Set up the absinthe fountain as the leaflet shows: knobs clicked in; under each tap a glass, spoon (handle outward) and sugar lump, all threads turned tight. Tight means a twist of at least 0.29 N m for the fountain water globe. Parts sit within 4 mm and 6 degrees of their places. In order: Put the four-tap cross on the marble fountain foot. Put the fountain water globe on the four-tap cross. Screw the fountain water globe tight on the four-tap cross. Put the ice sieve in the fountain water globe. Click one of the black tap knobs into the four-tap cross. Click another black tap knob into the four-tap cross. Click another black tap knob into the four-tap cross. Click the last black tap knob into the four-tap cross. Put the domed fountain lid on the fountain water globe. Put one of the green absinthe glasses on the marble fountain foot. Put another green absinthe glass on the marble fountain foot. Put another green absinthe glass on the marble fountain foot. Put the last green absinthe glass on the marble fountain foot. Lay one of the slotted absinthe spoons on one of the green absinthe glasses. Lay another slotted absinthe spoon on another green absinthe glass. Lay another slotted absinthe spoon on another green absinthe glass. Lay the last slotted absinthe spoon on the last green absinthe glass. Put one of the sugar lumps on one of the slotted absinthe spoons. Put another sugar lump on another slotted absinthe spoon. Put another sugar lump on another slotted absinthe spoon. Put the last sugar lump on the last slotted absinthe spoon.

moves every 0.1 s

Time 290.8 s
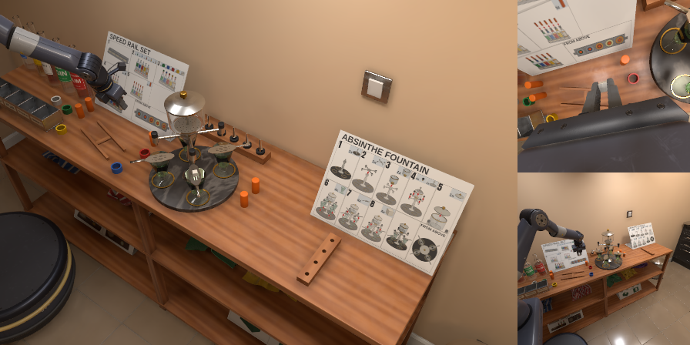C545 R384775606523592533581501441015e299676583

R531506443501524498500
R532506442501524497500
R532507442501524497500
R531506443501524497500
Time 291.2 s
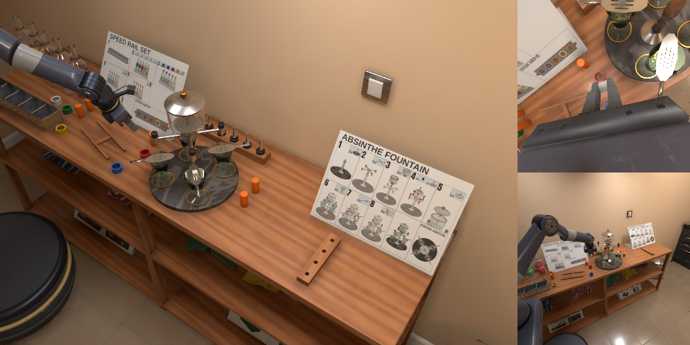C545 R398778581536590524554500416015e304683573

R529506446501523497500
R527506453500520497500
R522507464500515498500
R518507475500511499500
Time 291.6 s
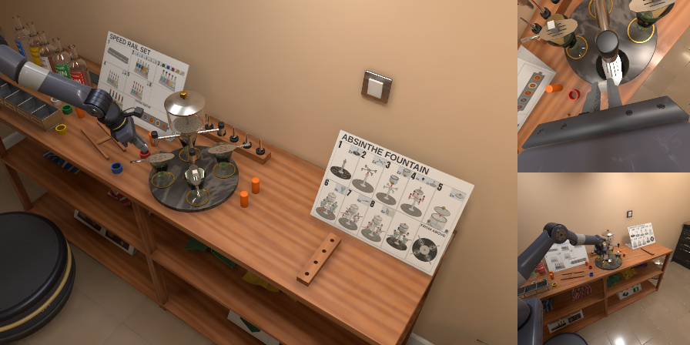C545 R410782560544589513527501404015e309693565

R512506487500506499500
R507506496
R503504500
R502502501
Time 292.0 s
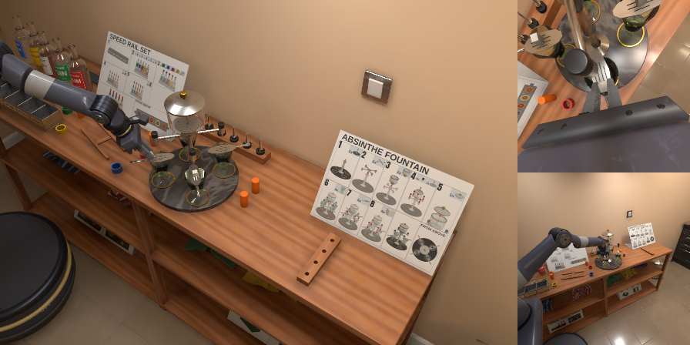C545 R414785557546588511522500402015e311699564

hold
hold
R499499501
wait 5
R498499501
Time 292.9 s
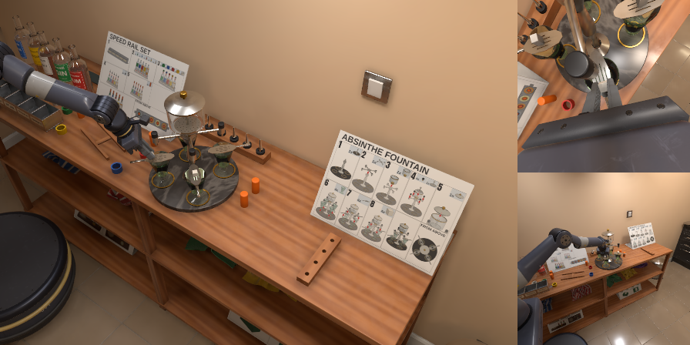C545 R415785557546588511522500402015e311700564

hold
hold
R499499501500501500500
hold
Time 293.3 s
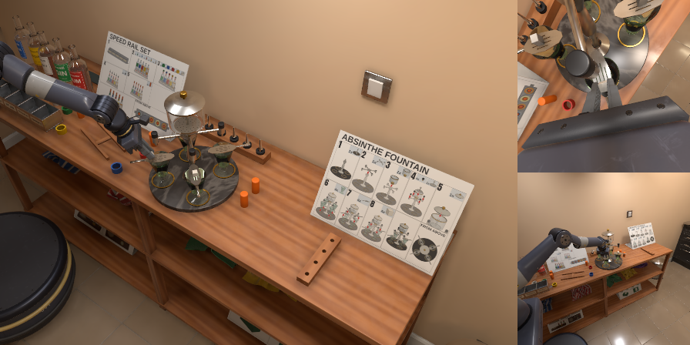C545 R415785557546588510521500402015e311700564

hold
R501499501
R504500502500499500500
R506500503
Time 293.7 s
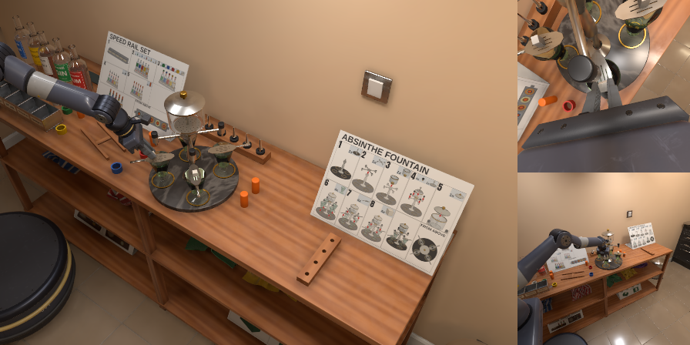C545 R416785558545589511522500402015e312701565

R507501503500499499500
R506501503499499499500
R505502503
R503503502500499500500
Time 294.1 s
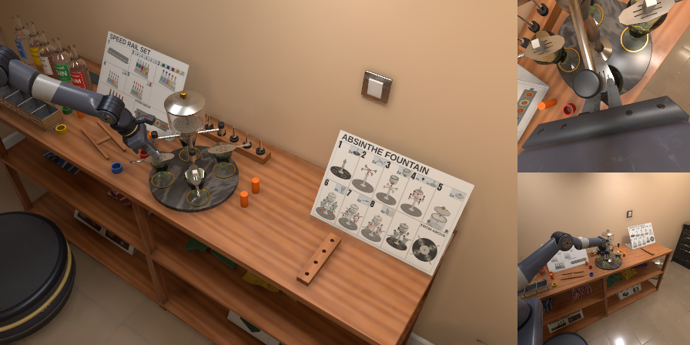C545 R419786559546588510523500403015e313705565

R501502501
R499501500
R499499500500500500512
hold
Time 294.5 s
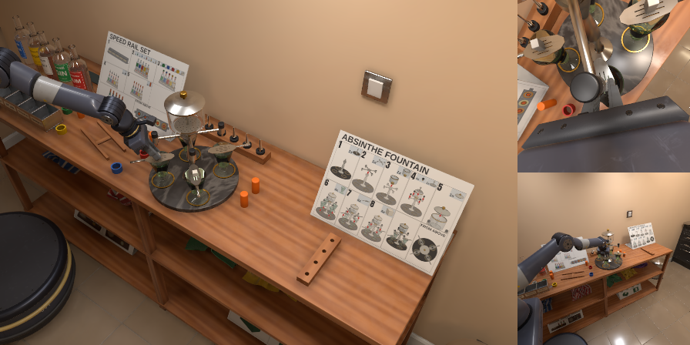C545 R419787559545588511524500403021e314707565

hold
hold
hold
R499499501
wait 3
R494491499
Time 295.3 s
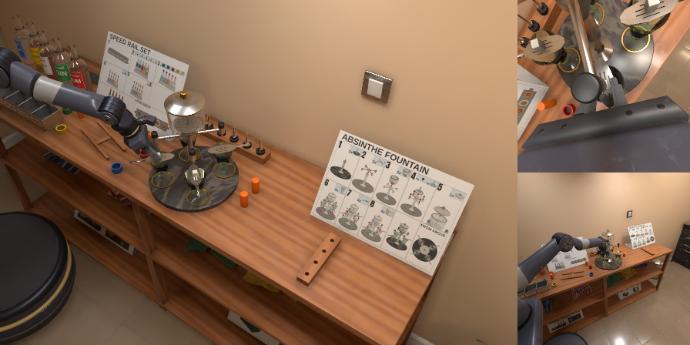C545 R419787559545588511524500403027e314707565

R489482499
R483475501500497500500
R476475506500493501500
R469477517499488503500
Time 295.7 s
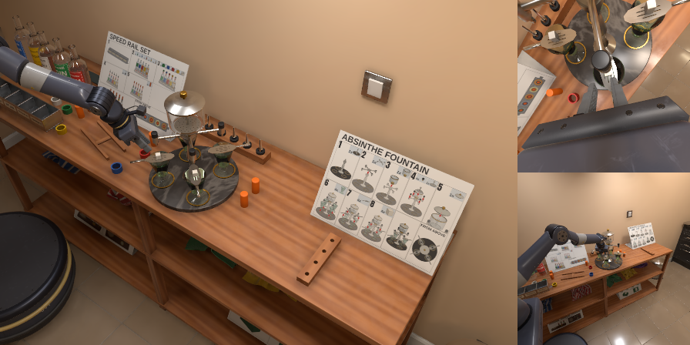C545 R411777561544589514531500405027e309694565

R465481529498484505503
R463487543497480507500
R461492552495478509500
R462496556493478510500
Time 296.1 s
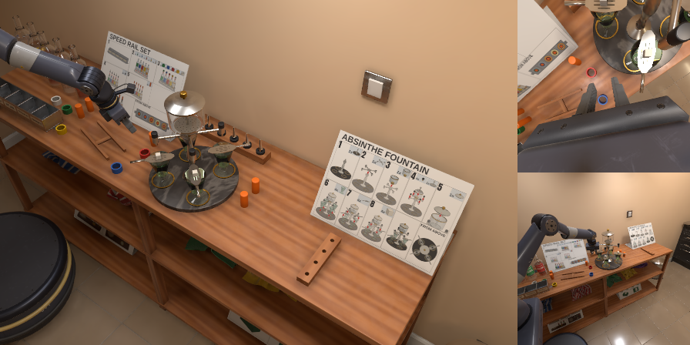C545 R394772580529594519557499418030e302681572

R463497558493478511503
R464497558492478510500
R465497558491478509500
R464497559491478508500
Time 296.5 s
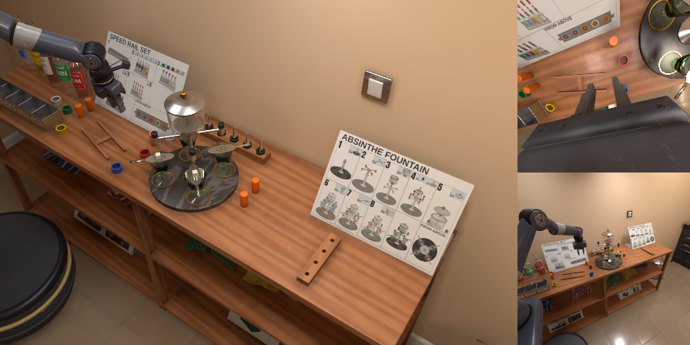C545 R379771605510599513581499442033e299675586

R465497558492478506503
R467495558494478503500
R470494558497478502500
R470493560500477501500
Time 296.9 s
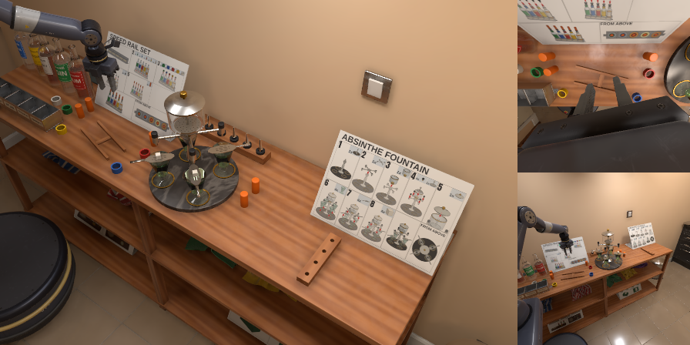C545 R365769631502600507596500472036e293672601

R471492561502477500500
R471492560503478500500
R470493560504477500500
R471492561504477500500
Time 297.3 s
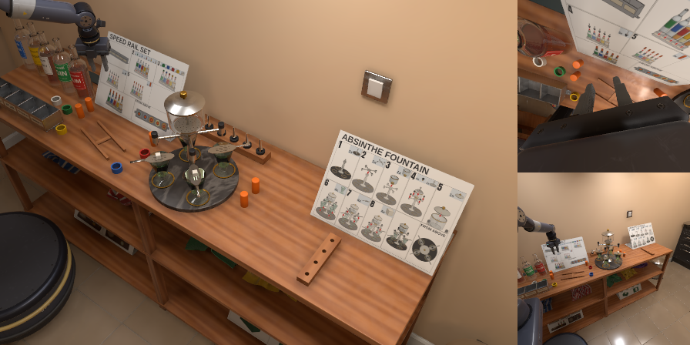C545 R352766658500599512600500507036e287670612

R470492561504477501500
R470493559504477501500
R470493560505477502500
R469493559506479503500
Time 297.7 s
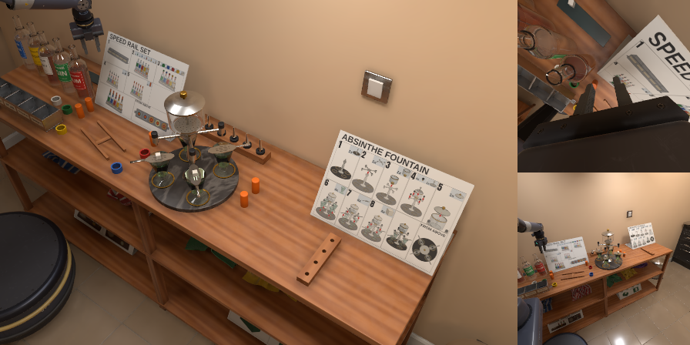C545 R339763684492598516591500541036e283673623

R466493560508480504500
R465494558509480505500
R465495557509481506500
R467498552508483506500
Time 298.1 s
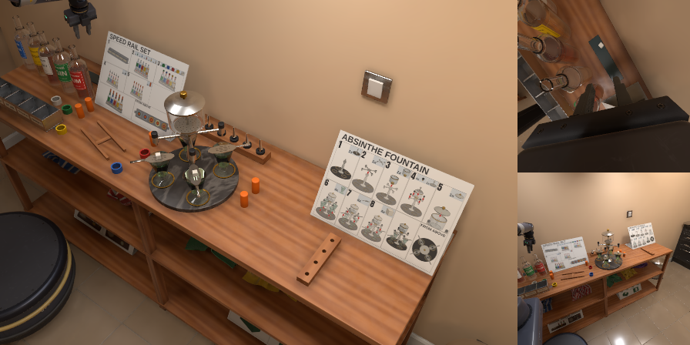C545 R324761710479595524575500566036e281681635

R471503545507486506500
R477512535506489506500
R484521524504492505500
R490529513503496503500
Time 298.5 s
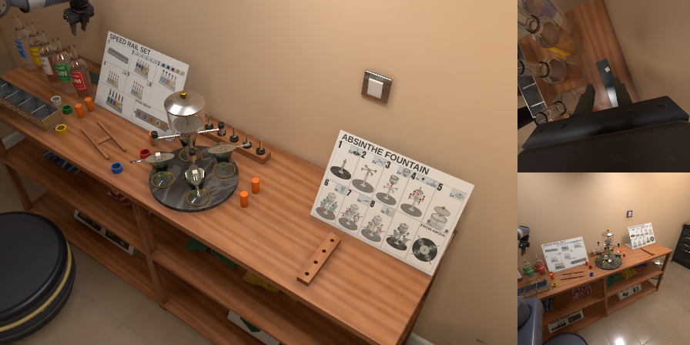C545 R315768724468591526564501577036e281694644

R494534506503499502500
R497537503
R498537502501500501500
R497538502501500501500
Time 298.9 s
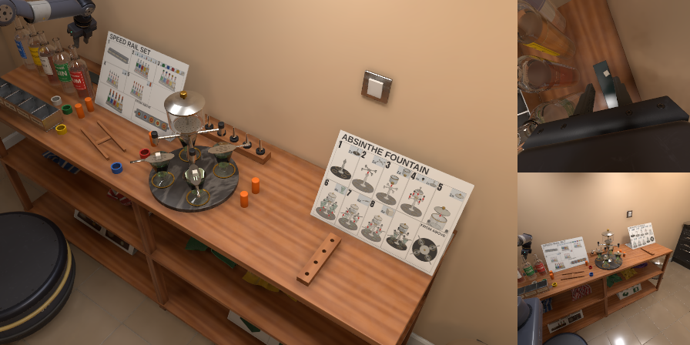C545 R313784726466590528564500577036e283703647

R497537502502500501500
R497533502502500502500
R498527502
R499520501
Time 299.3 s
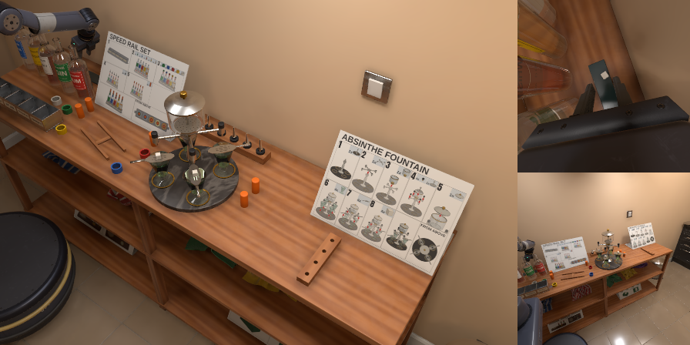C545 R312798727464589529564500577036e284712649

R499512500
R499505500
hold
hold
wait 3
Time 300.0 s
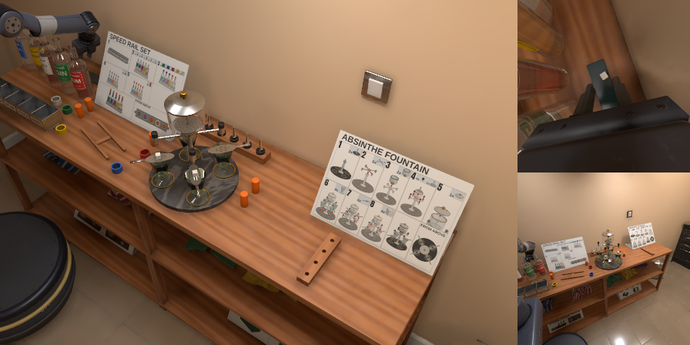C545 R312801728464589530564500577036e285715650

R500499498
R501499497
hold
hold
hold
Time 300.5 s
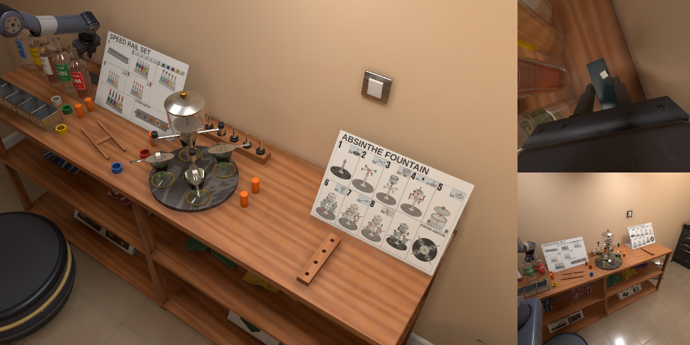C545 R312801727464589530564500577036e285714649

R497508501501499500500
R494517503501498500500
R492523505
R492523505500499500500
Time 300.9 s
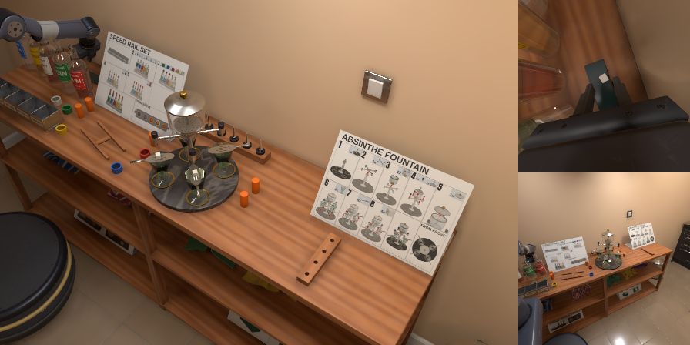C545 R310809729464588529562500578036e284719651

R493521504
R494517504
R495512503
R497508501
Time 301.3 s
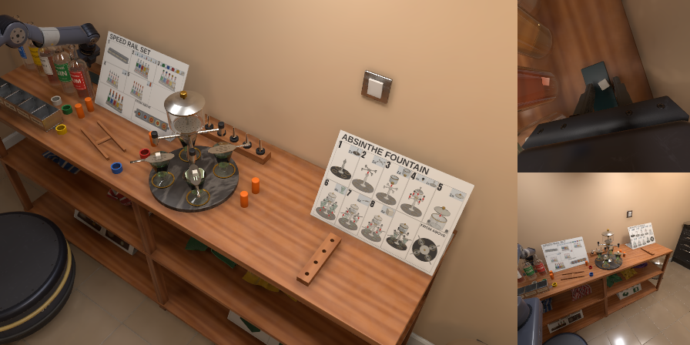C545 R307816731463588529562500579036e283727652

hold
hold
R500499499500500500475
hold
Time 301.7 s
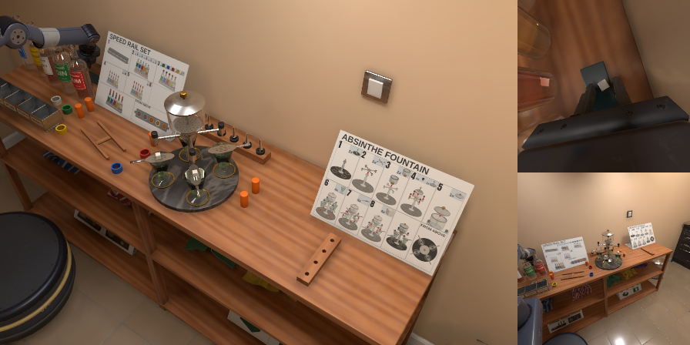C545 R307816731463588529562500578030e283728653

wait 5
R500499499500500500495
hold
hold
hold
hold
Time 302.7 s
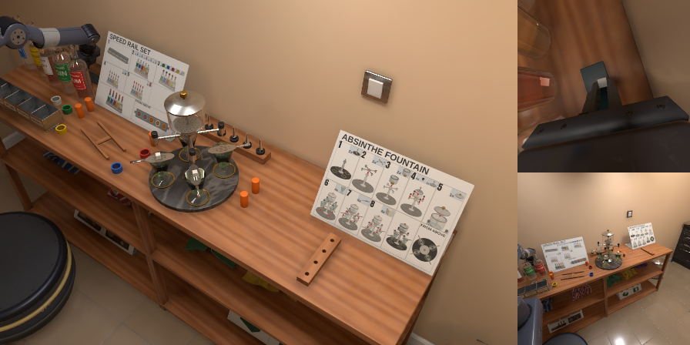C545 R308816731463588529562500578015e283728653

R499491499
R499482499
R500473499
R501468498
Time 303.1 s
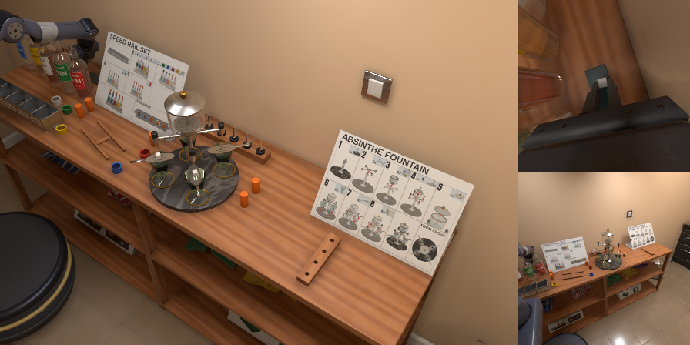C545 R308808731464588529562500578015e283722652

R502462497
R503458495
R504452494499501499500
R504449494
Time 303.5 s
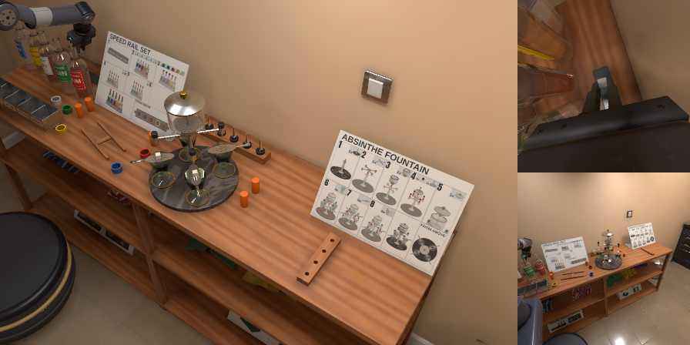C545 R309789729465589529563500578015e282708650

R504448494
R504449492499500500500
R503453490499497499500
R502460487500493499500
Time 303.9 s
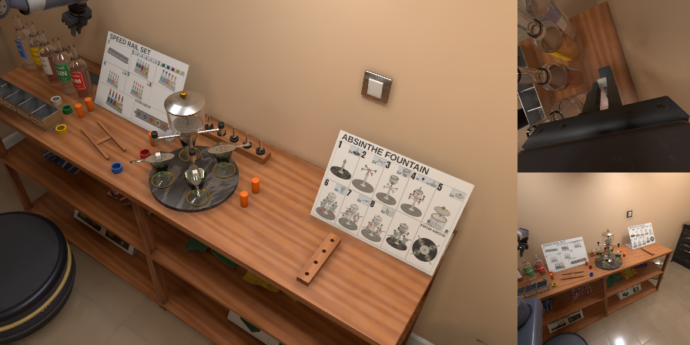C545 R311768726465590527560500580015e280696646

R500470482500487500500
R498479477500482501500
R496489476500479501500
R495496476500478501500
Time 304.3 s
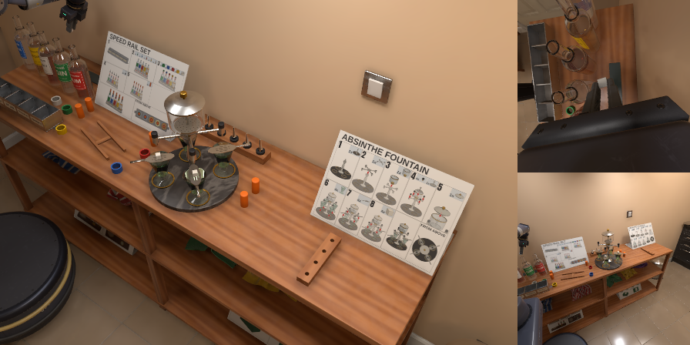C545 R310760716458589517536499593015e281692643

R496500482499483501500
R498500487499489501500
R499500493500494500500
R499500497
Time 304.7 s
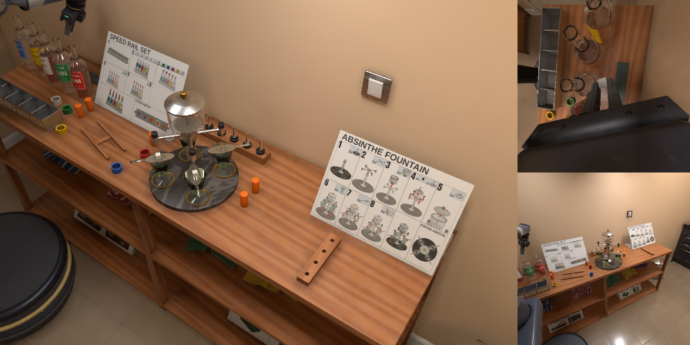C545 R309761712456589510522500598015e282692642

R499499499500500500500
hold
hold
B500497500
B500492500
